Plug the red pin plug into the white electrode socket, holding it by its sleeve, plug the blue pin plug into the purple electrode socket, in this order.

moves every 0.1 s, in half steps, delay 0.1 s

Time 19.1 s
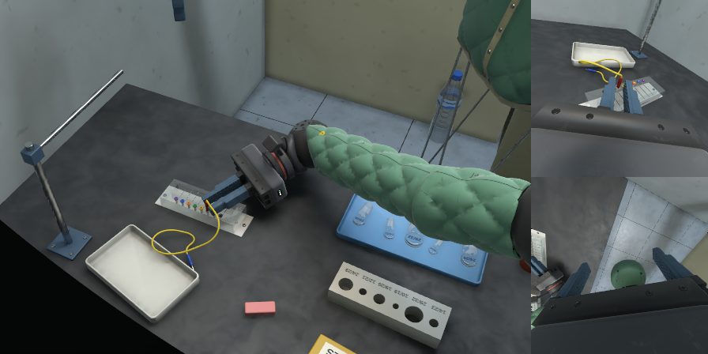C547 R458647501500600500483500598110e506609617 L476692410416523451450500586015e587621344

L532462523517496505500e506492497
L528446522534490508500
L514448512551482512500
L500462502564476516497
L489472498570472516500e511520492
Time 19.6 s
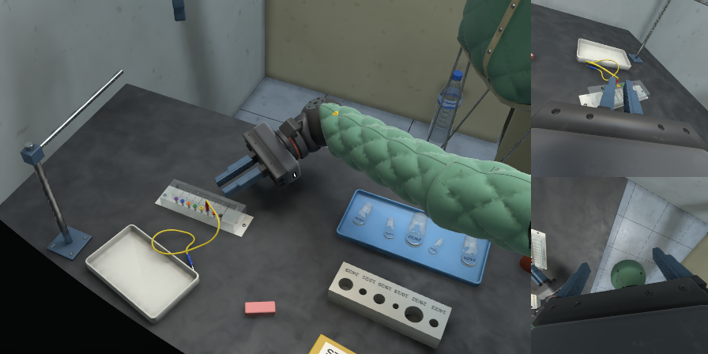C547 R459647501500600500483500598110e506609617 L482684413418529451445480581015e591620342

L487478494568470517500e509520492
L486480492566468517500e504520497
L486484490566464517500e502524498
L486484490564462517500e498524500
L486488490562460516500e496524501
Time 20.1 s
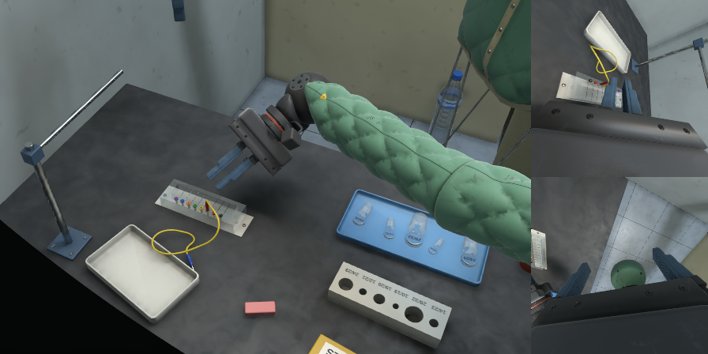C547 R458647501500600500483500598110e506609617 L478679411427548452435430530012e595626340

L486488488562458516500e494522503
L486490488562456516500
L487490486559452514500
L487492486555450513500
L487490486553448513500
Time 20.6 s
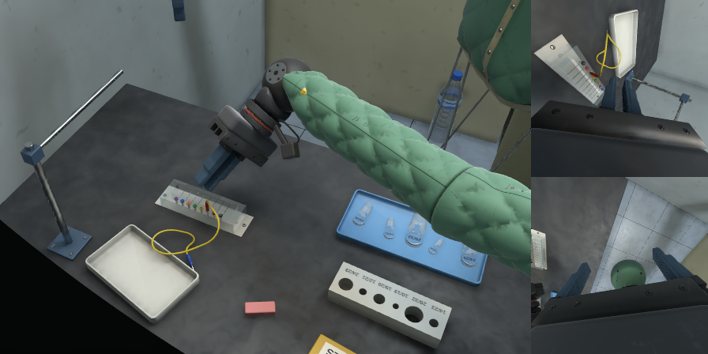C547 R458647501500600500483500598110e506609617 L475677408436563455444422470012e595630340

L487492486553448513500e485516509
L487492484551444514500
L489492484549442512500
L491496485546442510500
L489496484544440511500
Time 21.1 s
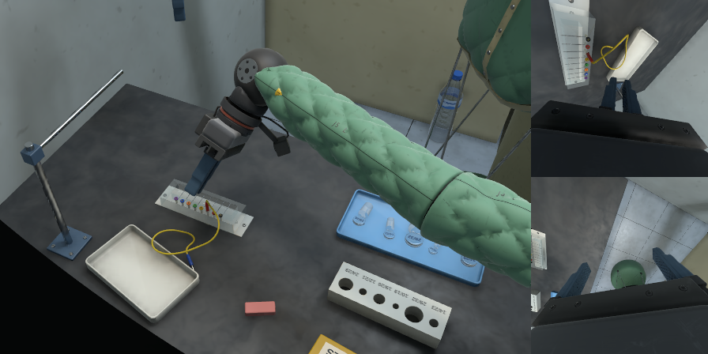C547 R458647501500600500483500598110e506609617 L471676403449576460480444419012e593634341

L489500484542436509500e478524514
L491502483540436507500e478522514
L493502483538434508500e478518514
L495504483536432506500
L493504485533432504500
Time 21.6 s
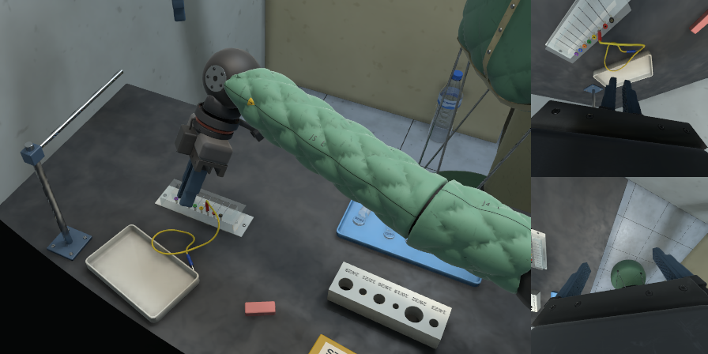C547 R458647501500600500483500598110e506609617 L468677398464587466534478409012e590639343

L496508487531430503500
L498510486529430503500e473520519
L498512488527428503500
L500512488523428502500
L501514492520428499500
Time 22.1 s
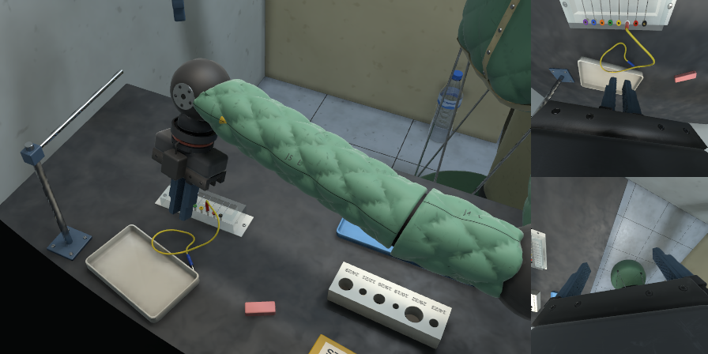C547 R458647501500600500483500598110e506609617 L467680394481595474583502444012e587643345

L501518494518426497500
L501520496516424497500e471524523
L504522497513426496500e471522523
L506522497511426496500e473526523
L506526499507438495500e475528522
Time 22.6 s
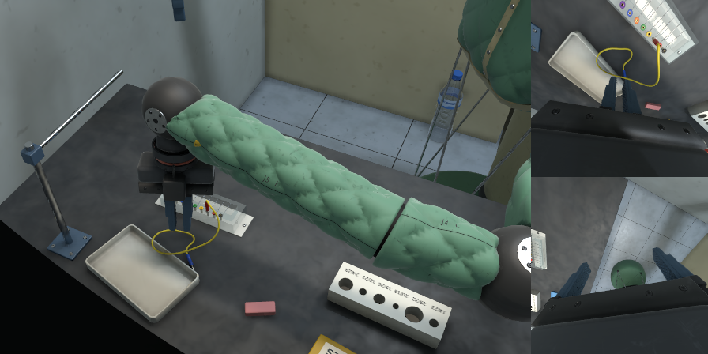C547 R458647501500600500483500598110e506609617 L467686392499599483599503513012e582650350

L505526503505456495500e479524520
L503522504502476498500
L502520502
L502512502
hold
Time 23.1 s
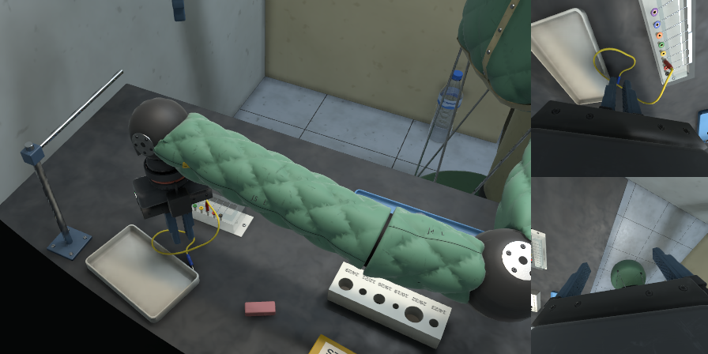C547 R458647501500600500483500598110e506609617 L467692392506599487592500540012e581653351

hold
hold
L502504502
L504512501
L506520497
L507520495
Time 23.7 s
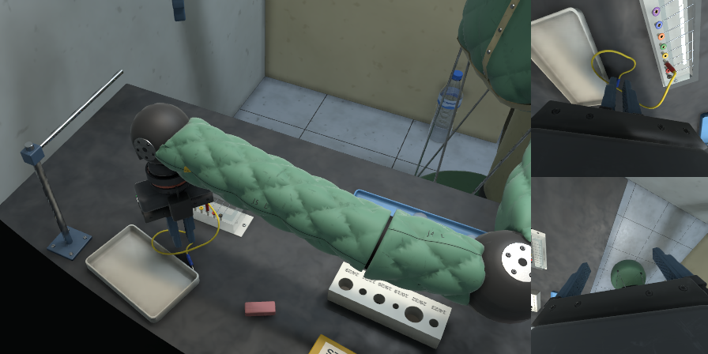C547 R458647501500600500483500598110e506609617 L468695392506599487592500540012e581655351

L508518488498498500500
L509514484
L510512486
L507508491
L504506497
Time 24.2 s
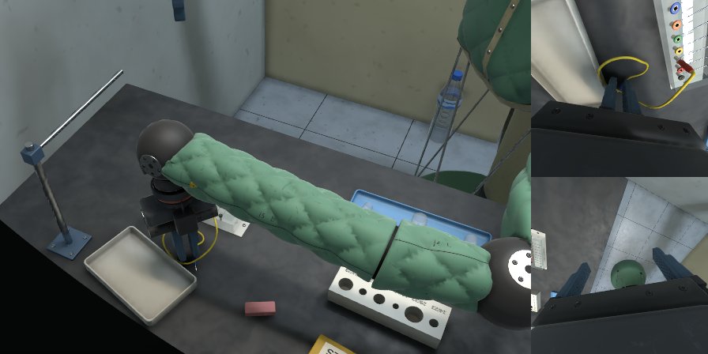C547 R458647501500600500483500598110e506609617 L469700389506599486591500541012e584656350

L502504500
L502504502
L502506502
hold
hold
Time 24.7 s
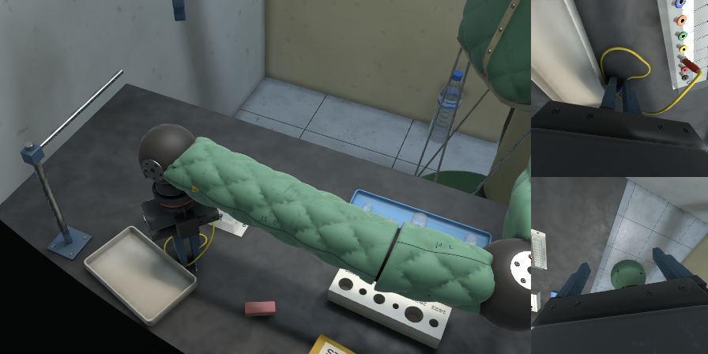C547 R459647501500600500483500598110e506609617 L470701388506599486591500541012e584657350

R500498502
L502502502
L502494502
L504490501498504500500
L508488499496512499500
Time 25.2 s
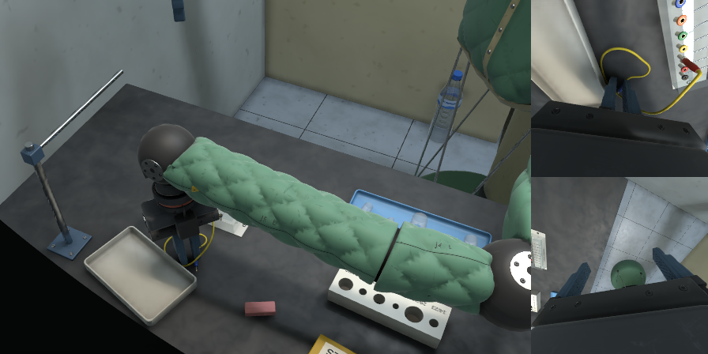C547 R458647501500600500483500598110e506609617 L470701388506599485592500540012e584657349

L512488498494518499510
L514492498493518497500
L510498500496516499500e492494503
L506502501498510498500
L504504501
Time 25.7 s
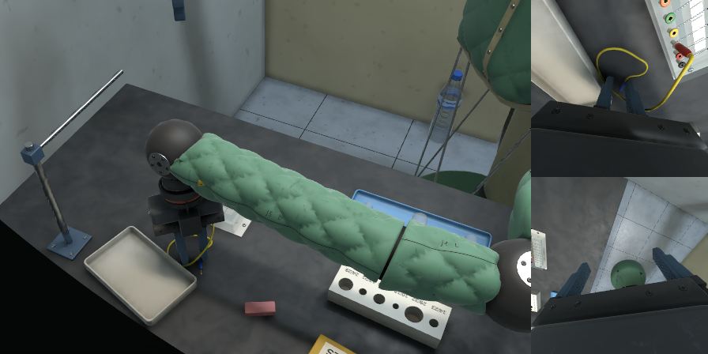C547 R458647501500600500483500598110e506609617 L472700387506598481596500527022e586654348

L502504502
L500504502
L500504502
hold
hold
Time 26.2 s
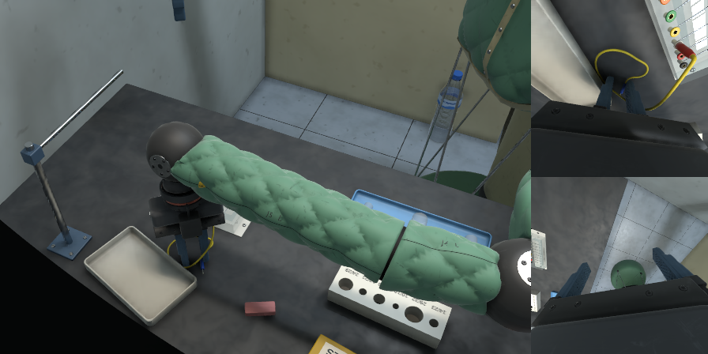C547 R458647501500600500483500598110e506609617 L472701387506598481596500527022e586655348

L502504502
hold
L502496502
L502488502498502500490
L505482503494504499500
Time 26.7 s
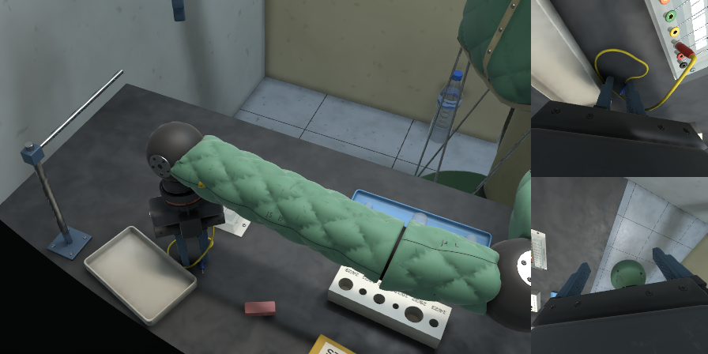C547 R458647501500600500483500598110e506609617 L472701387506598481596499527022e586655348

L507482505487506498500
L509484507481510497500
L511488506477514496500
L509492507481512497500
L507496505487506498500
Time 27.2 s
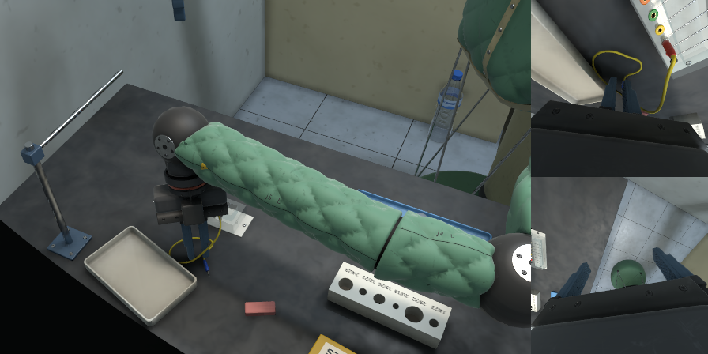C547 R458647501500600500483500598110e506609617 L474698388506594466598500518012e584652349

L505496503494502499500
hold
hold
hold
L505496503498494500504e485496509
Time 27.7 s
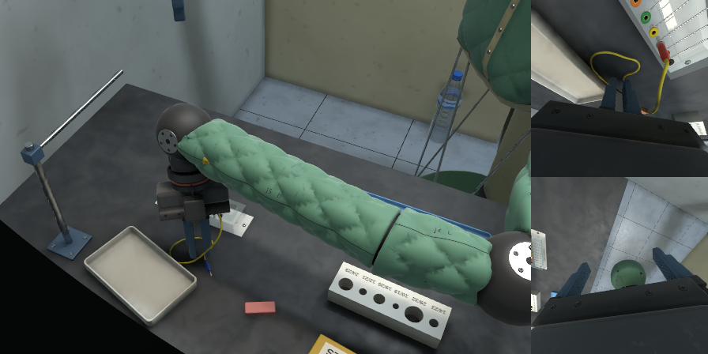C547 R458647501500600500483500598110e506609617 L474698388506593463599500517012e583652349

L507498503498486498500e481486509
L509498505498482498500e479480510
L511500504498480498500e479478510
L509502503498486500500e485480507
L506506501500492500500e489490506
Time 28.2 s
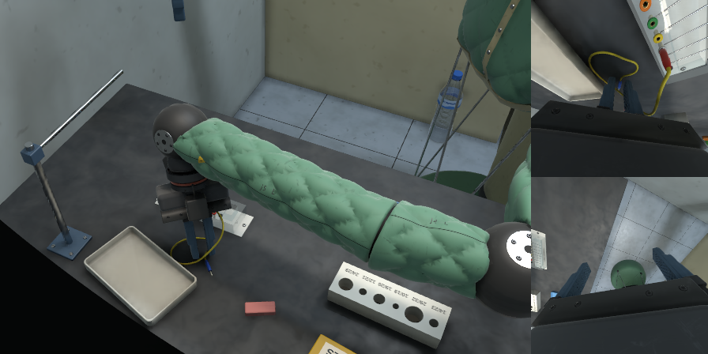C547 R458647501500600500483500598110e506609617 L476699389512592462596500530016e582647349

L504506499e487498508
L504506499500498500500
L502504500
hold
hold
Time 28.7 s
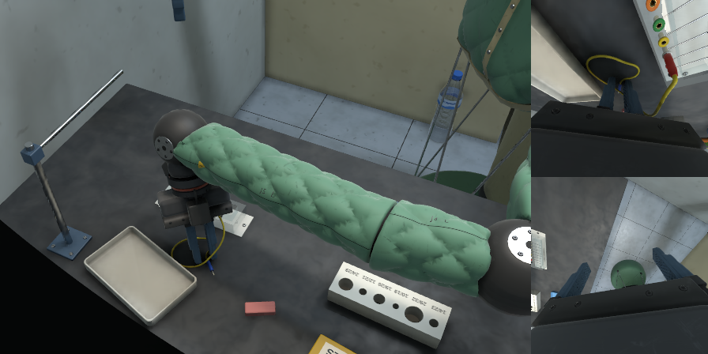C547 R458647501500600500483500598110e506609617 L476701388513592463595500532016e582646349

L502496502
hold
hold
L505498495511498504500
L509498490522494508500
L512500486526492510500
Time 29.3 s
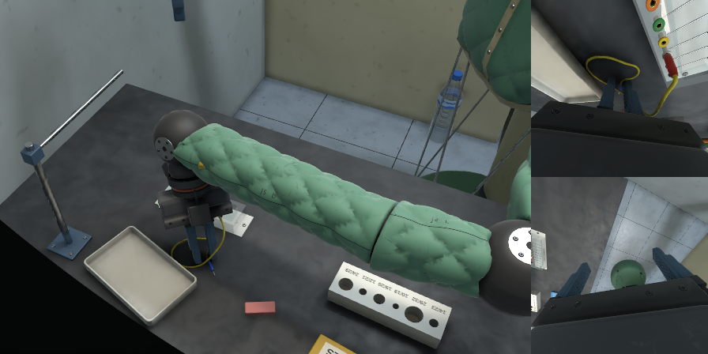C547 R458647501500600500483500598110e506609617 L477701388512593465595500532016e583646348

L510500488524494510500
L509500492517496507500
L506500497511498504500
L502498500
hold
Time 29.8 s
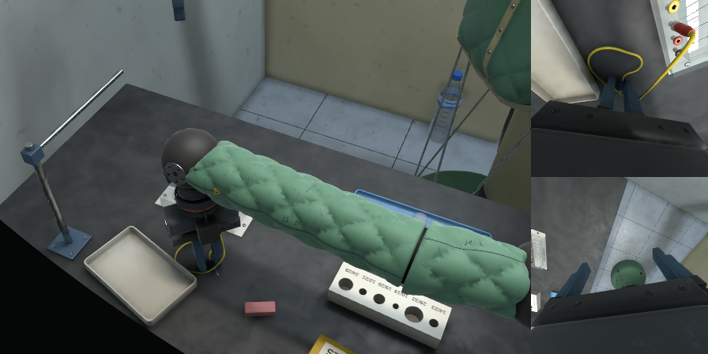C547 R458647501500600500483500598110e506609617 L478702385506598484593500537016e591648343

L502498502500500500500
L502498502500500500492
L502498502500500500492
L502498502500500500492
hold
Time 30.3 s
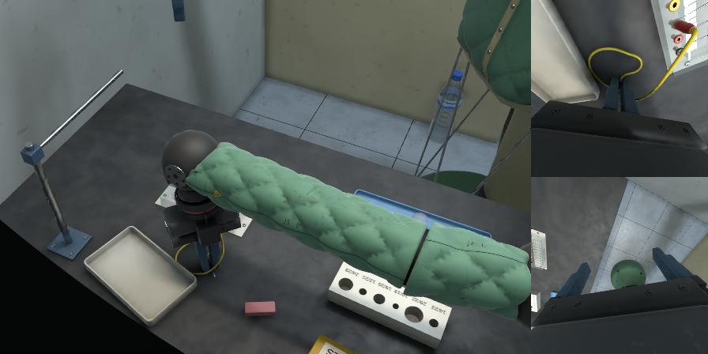C547 R458647501500600500483500598110e506609617 L479702385507598484593500537006e592648343

L502498502
hold
hold
hold
hold
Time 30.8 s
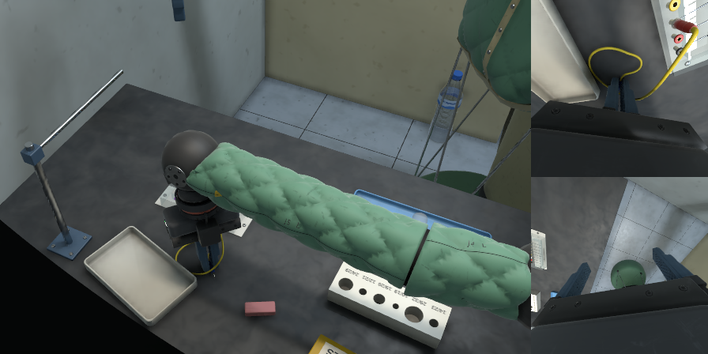C547 R458647501500600500483500598110e506609617 L479702385507599484593500537006e592648343

hold
hold
hold
hold
hold
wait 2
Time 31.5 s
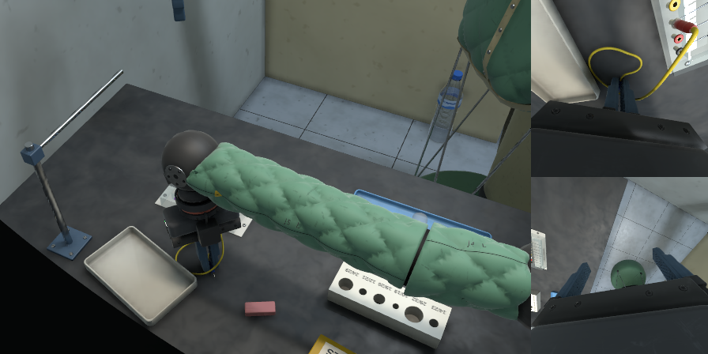C547 R458647501500600500483500598110e506609617 L479702385507599484593500537006e592648343

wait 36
L501494504511500506500
L499488508524502510500
L498484514533506513495e521508490
L496480523535514512500
L495476531532526511500
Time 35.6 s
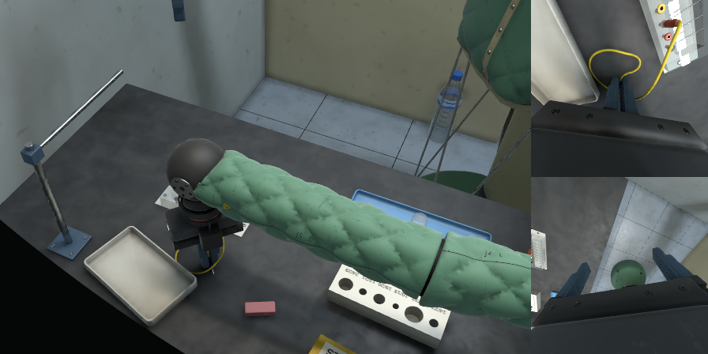C547 R458647501500600500483500598110e506609617 L478700387500600501594500534005e596649341

L496474533526536508500
L500474526507542505500
L505472519489544504500
L509470515476552504500
L510470512470562503500
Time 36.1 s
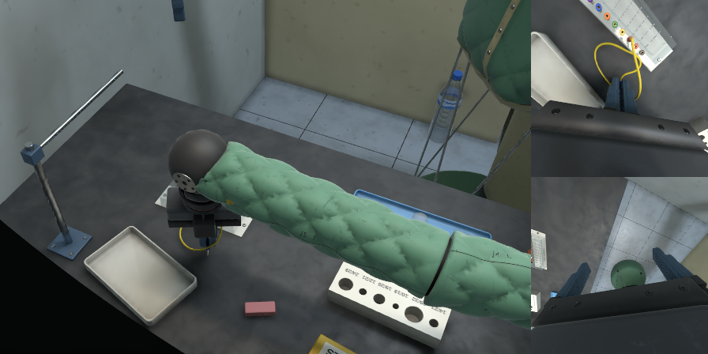C547 R458647501500600500483500598110e506609617 L478694393497600507600503495004e597648341

L511472514465566500500e466476514
L508476513465568496500
L506480513466568492500
L504482511467566487500
L504484511467564485500
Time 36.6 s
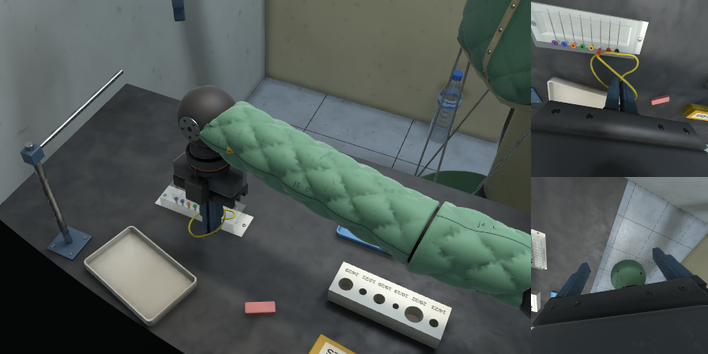C547 R458647501500600500483500598110e506609617 L480689396498598480580489440004e590642343

L502484512466564481500e455476524
L500486510466564477500
L497484509465564474500
L496486511466560469500e454474528
Re496506489 L494486511466560467500e449442531
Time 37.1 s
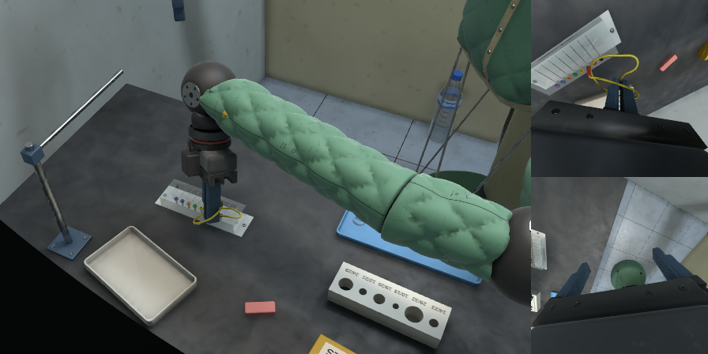C547 R458647501500600500483500598110e506609617 L479687398498590455537459416004e583637347

Re496508489 L492484512467558463500e444408538
L492484512467554461500e439392549
L488480514468552457500e435388560
L488482514468550455500e436416564
L486482515467548451500e439450561
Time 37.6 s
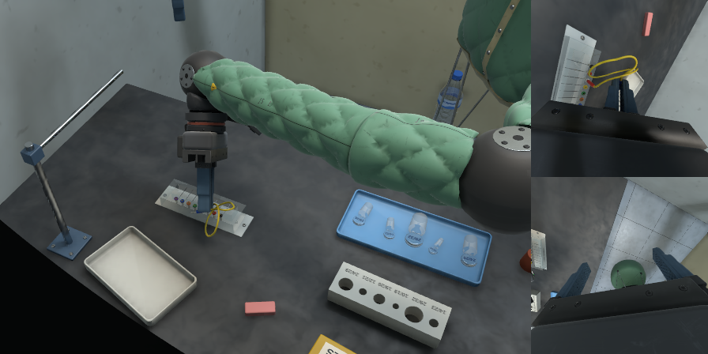C547 R458647501500600500483500598110e506609617 L476683401498572430471433432004e569609358

L485488517467544449500e438474563
L481486519467542447500e435476570
L480486524468538445500e436474574
L478488526468534443500e434482578
L477490530468532441500e433482584
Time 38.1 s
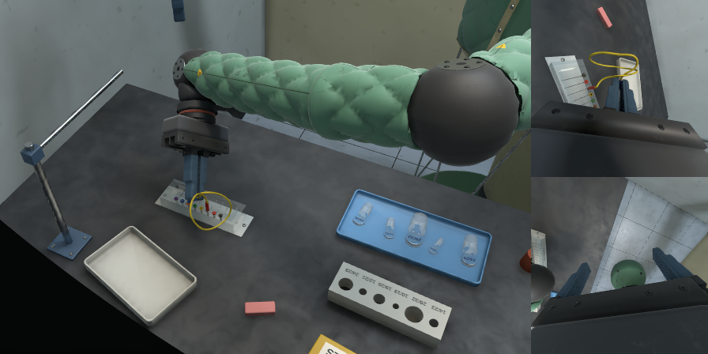C547 R458647501500600500483500598110e506609617 L471681405500550413422446469004e556600374

L475494533469530438500e432488591
L473498533469526436500e435492594
L475504531472520442500e437498596
L479508530475516451500e445496593
L484514523482510467500e456508575
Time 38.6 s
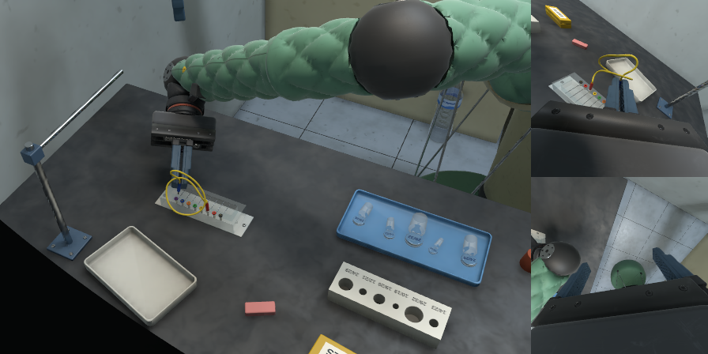C547 R458647501500600500483500598110e506609617 L464682412500526403401489497004e542595395

L489520518488506476500e463524557
L495522509e475526535
L500516502499502496500
L504508499
L504502499
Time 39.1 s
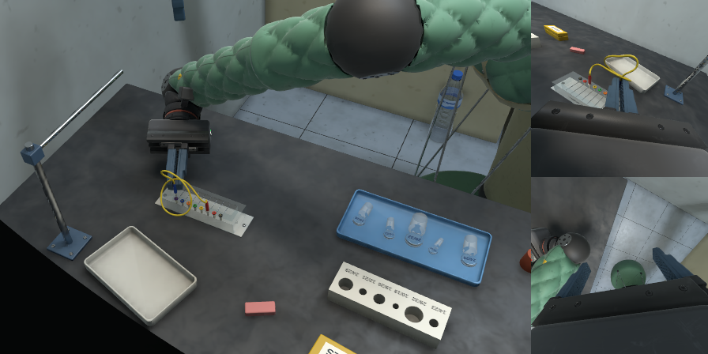C547 R458647501500600500483500598110e506609617 L462686415500521402400500500004e538596401

L502498500
hold
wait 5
L504498497
hold
hold
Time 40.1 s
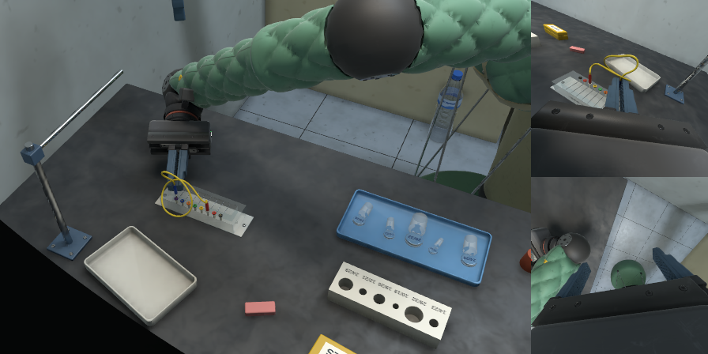C547 R458647501500600500483500598110e506609617 L462687415500521402400500500004e538597401

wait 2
L502498502
L501500506498500500500
L499500508496500501500
L497502509
L499502504498500500500
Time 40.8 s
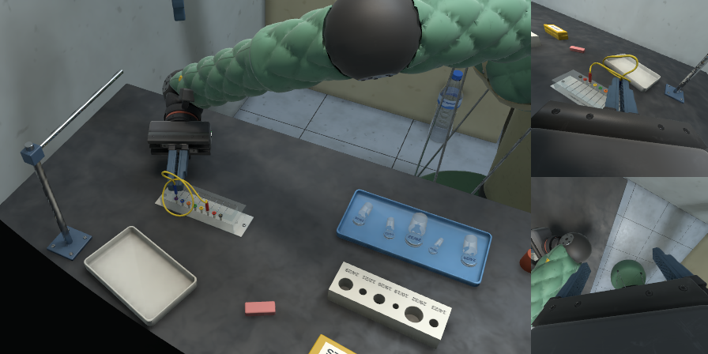C547 R458647501500600500483500598110e506609617 L462687416499520402400500501004e537597402

L500504502
L502504500
L502504500e489516516
L502504500
L502506500
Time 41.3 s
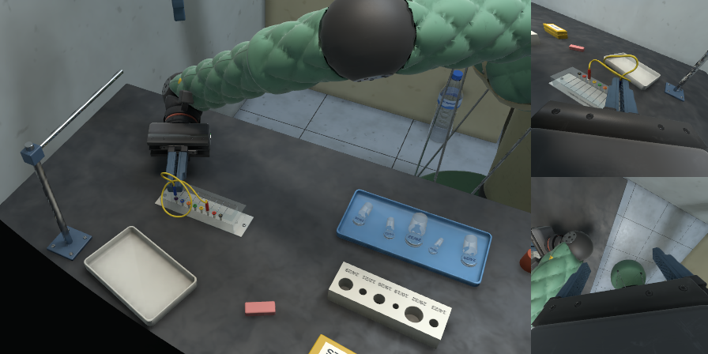C547 R458647501500600500483500598110e506609617 L461689416499518402400500501004e536598404

L502508500
L502510500
L502510500
L502510500
hold
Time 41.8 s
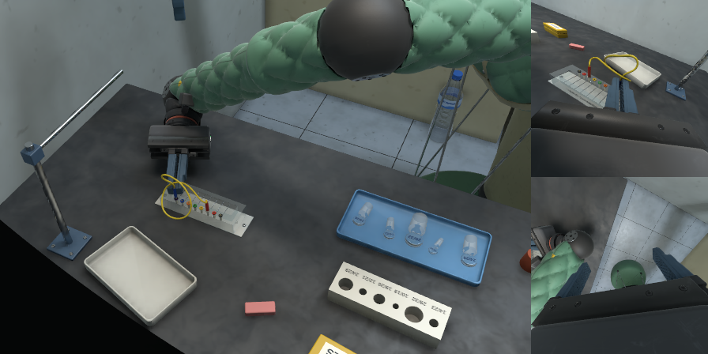C547 R458647501500600500483500598110e506609617 L461691416500518402400500500004e536600404

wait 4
L502498500
hold
L502496500
hold
hold
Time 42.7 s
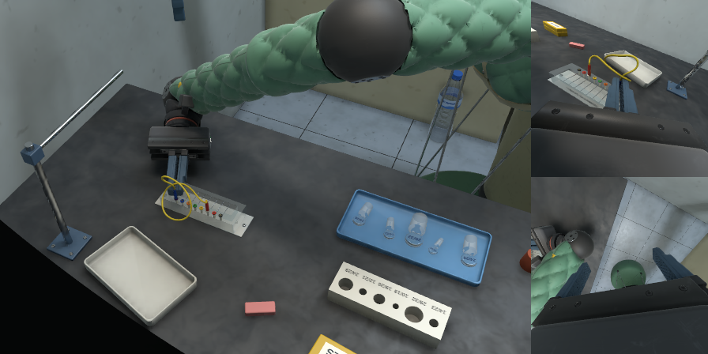C547 R458647501500600500483500598110e506609617 L461691416500518402400500500004e536600404

L502498502
L502500502500500500511
hold
hold
hold
hold
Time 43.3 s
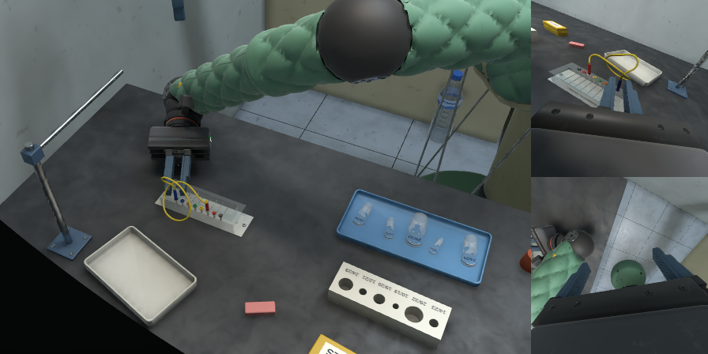C547 R458647501500600500483500598110e506609617 L461691416500519402400500500015e536600404

hold
L504496501
L502492514e488510522
L505486532e484502535
L517472552500506500500e487480541
